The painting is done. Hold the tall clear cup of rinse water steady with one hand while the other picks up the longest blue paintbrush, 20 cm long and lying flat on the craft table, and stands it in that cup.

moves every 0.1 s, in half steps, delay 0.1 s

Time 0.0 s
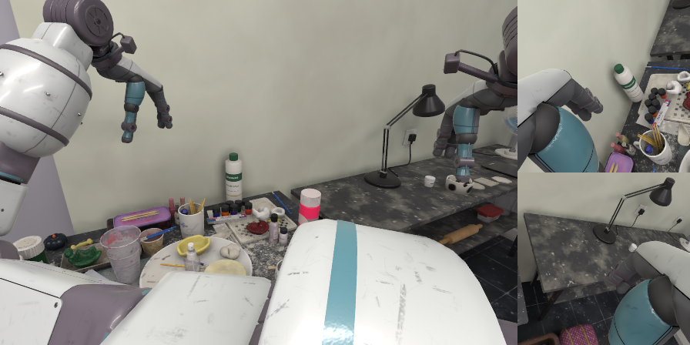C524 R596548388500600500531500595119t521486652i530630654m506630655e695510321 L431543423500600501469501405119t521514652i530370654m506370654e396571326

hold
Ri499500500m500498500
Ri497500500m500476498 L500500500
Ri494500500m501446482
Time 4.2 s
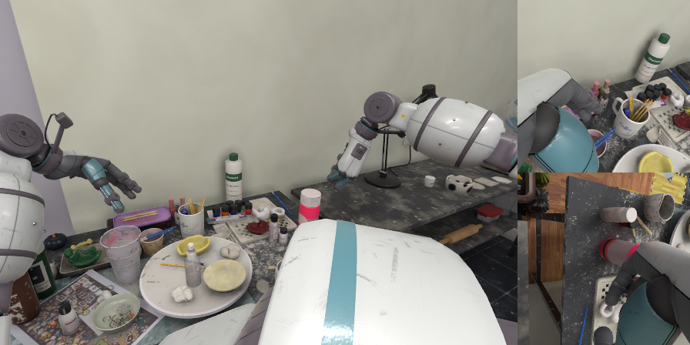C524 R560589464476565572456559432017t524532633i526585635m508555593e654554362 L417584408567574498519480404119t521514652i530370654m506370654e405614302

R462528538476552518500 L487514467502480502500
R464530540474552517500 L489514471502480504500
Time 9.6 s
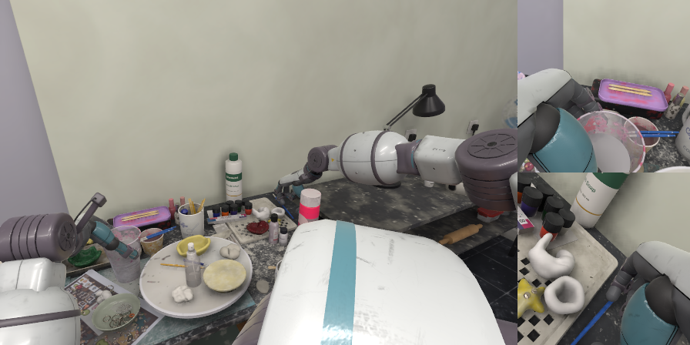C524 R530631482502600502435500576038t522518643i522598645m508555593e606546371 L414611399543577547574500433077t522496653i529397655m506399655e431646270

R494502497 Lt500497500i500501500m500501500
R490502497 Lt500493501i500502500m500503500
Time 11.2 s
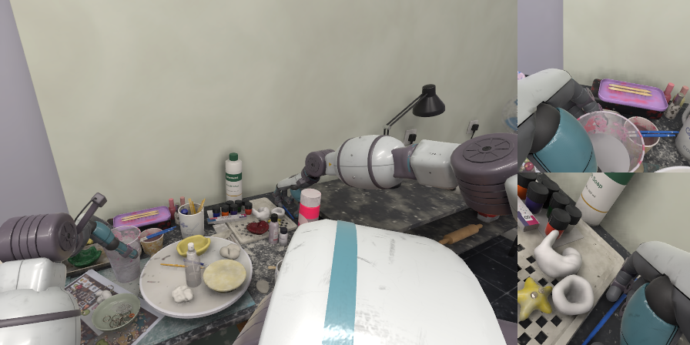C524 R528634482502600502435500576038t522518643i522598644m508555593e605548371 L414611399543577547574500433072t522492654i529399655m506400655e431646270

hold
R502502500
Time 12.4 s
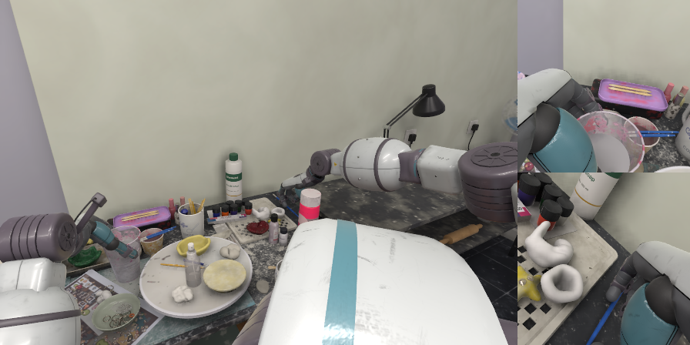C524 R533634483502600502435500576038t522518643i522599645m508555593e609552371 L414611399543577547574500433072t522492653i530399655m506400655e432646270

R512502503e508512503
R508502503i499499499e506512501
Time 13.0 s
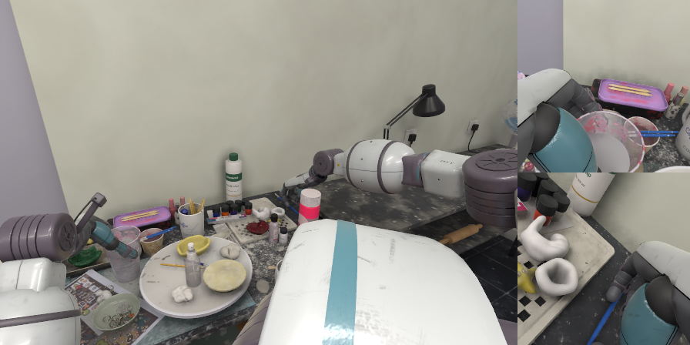C524 R535634484502600502435500576038t522518643i522598644m508555593e611555371 L414611399543577547574500433072t522492653i530399655m506400655e431646270

hold
hold
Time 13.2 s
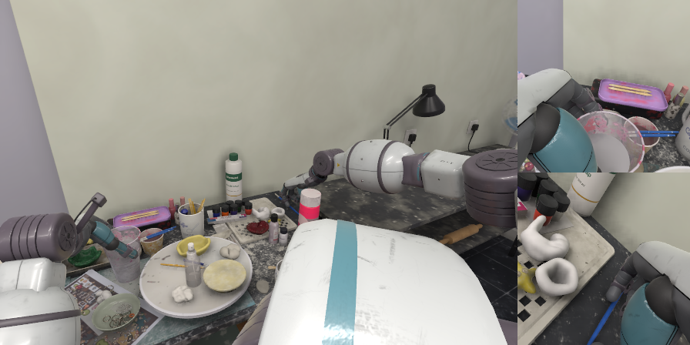C524 R535635484502600502435500576038t522518643i522598644m508555593e611555371 L414611399543577547574500433072t522492653i530399655m506400655e431646270

hold
Ri500500501
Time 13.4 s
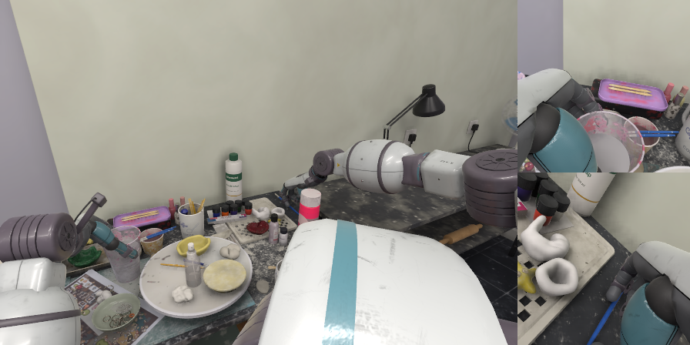C524 R535635484502600502435500576038t522518643i522598644m508555593e611555371 L414611399543577547574500433072t522492653i530399655m506400655e431646270

hold
Rt501502497i501498497
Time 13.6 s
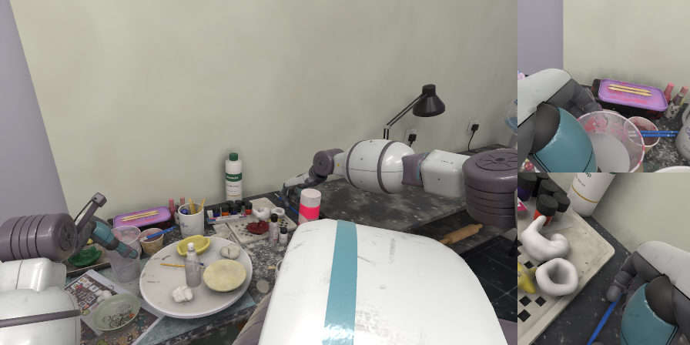C524 R535634484502600502435500576038t522518643i522598645m508555593e611555371 L414611399543577547574500433072t522492653i530399655m506400655e431646270

R500498500t502506491i502495491
R500492500t502509491i502492491
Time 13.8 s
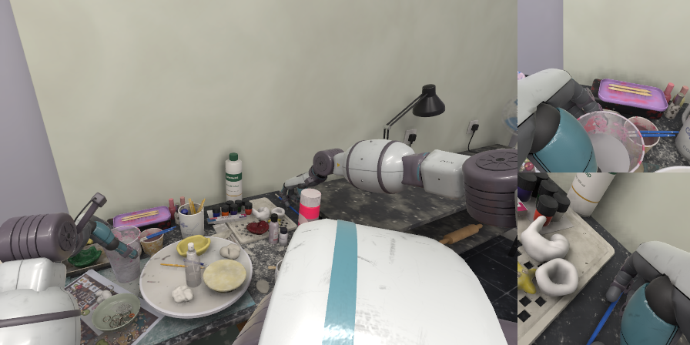C524 R535634484502600502435500576036t522519641i523597643m508555593e611555371 L414611399543577547574500433072t522492653i530399655m506400655e431646270

R500484498500496500500t501510494i502491494e508504501
R502482496502490500500t500501501i500501500e516512502
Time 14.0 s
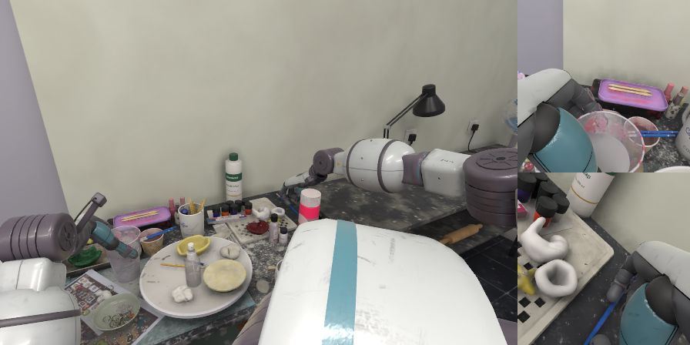C524 R535633484502600502435500576028t524525635i524591636m508555593e611555371 L414611399543577547574500433072t522492653i530399655m506400655e431646270

R505488494504480500500t500500499i500499499m500500498e522524498
R507494493504472502500t500497499i500497499m500499500e522534498
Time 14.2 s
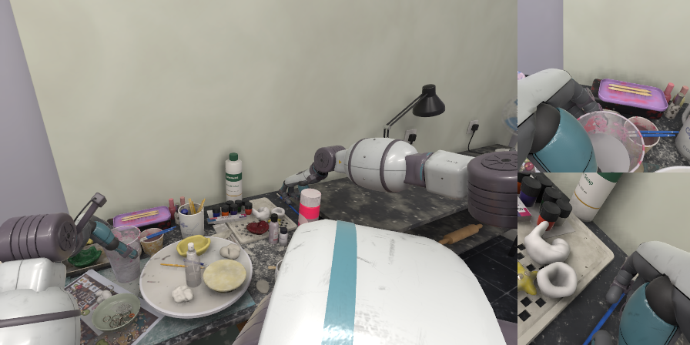C524 R535631484502600503431499573025t524527635i525590636m508555593e613556371 L414611399543577547574500433072t522492653i530399655m506400655e431646270

R509498491504468504500t500501498i500497499m500499500e520536498
R509500489504466502500t500503499i500497500m500500501e515532495
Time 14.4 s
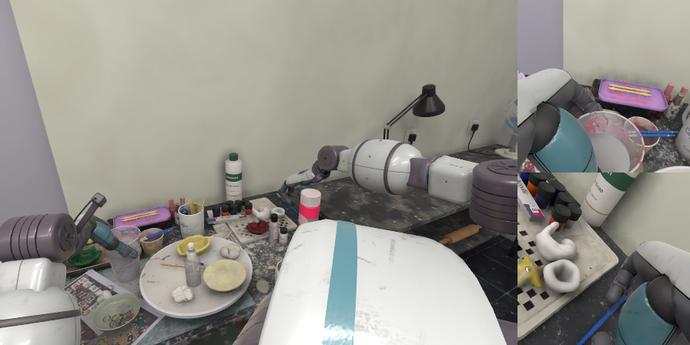C524 R536631483501600505423497564025t524526634i525588635m508554592e616559371 L414611399543577547574500433072t522492653i530399655m506400655e431646270

R509498489504466502500t500505500i500497500
R507502487504468504500
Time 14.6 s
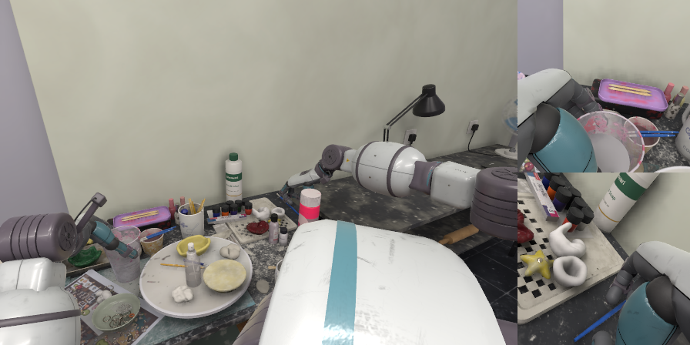C524 R537631482499600507416496553023t524528633i525587635m508554593e617563370 L414611399543577547574500433072t522492653i530399655m506400655e431646270

R507506491502472502500t501500500i500499500
R505510492502478500500t500501499i500498499m500500499
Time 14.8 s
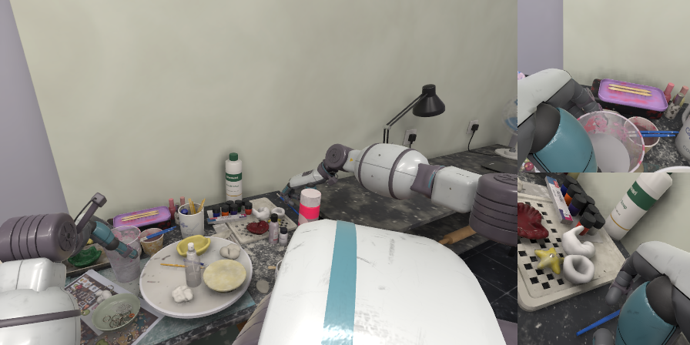C524 R538631480497600509410494543019t524530633i525585635m508554593e618566370 L414611399543577547574500433072t522492653i530399655m506400655e431646270

R500508496502486500500t500499500i500499500m501500500
R502508498500494500500t500501500i500499500m501500500
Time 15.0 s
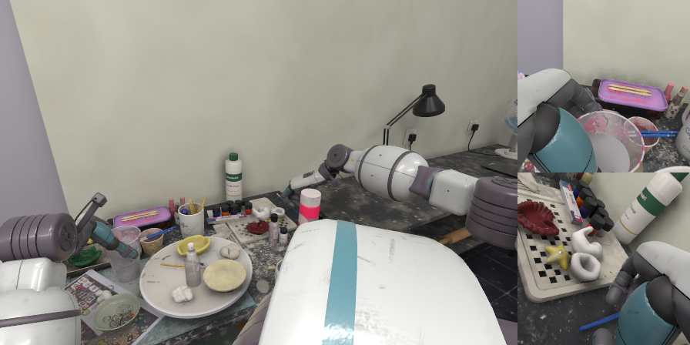C524 R538632480496599509407493536019t524530633i525584635m508554593e617567370 L414611399543577547574500433072t522492653i530399655m506400655e431646270

Rt500501500i500498500m500500499
R500502500t500501500i500501500m499500500
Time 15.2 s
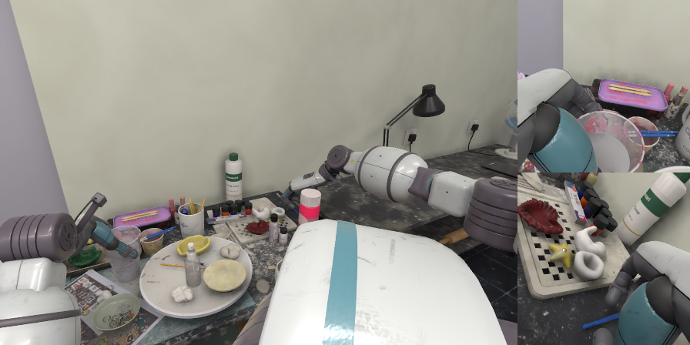C524 R538633479496600509406493535019t524530633i525584635m509554593e617568370 L414611399543577547574500433072t522492653i530399655m506400655e431646270

Rt500501500i500501500
Rt500501500m500500501
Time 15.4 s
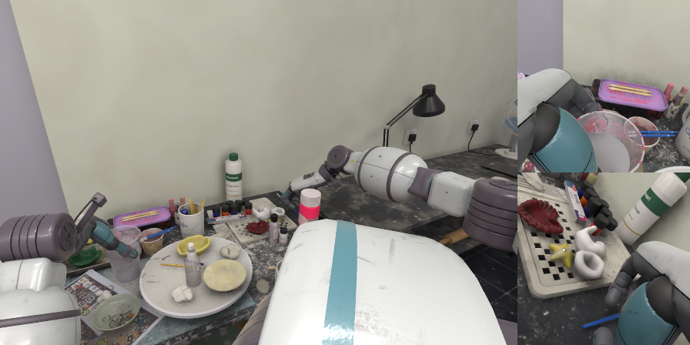C524 R538633479496600509407493535018t524531633i526584635m508554592e616569370 L414611399543577547574500433072t522492653i530399655m506400655e431646270

hold
hold
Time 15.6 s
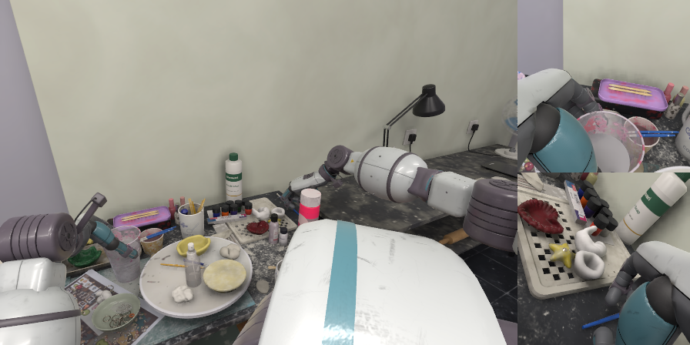C524 R538633479496600509407493535017t524532633i525585635m508554593e616569370 L414611399543577547574500433072t522492653i530399655m506400655e431646270

hold
L500496500
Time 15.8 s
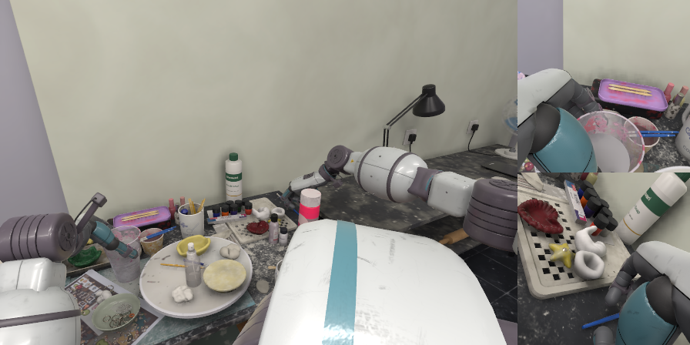C524 R538633479496600509407493535017t524532633i525585635m509554593e616569370 L414611399543577547574500433072t522492653i530399655m506400655e431646270

L500492500
L500486500
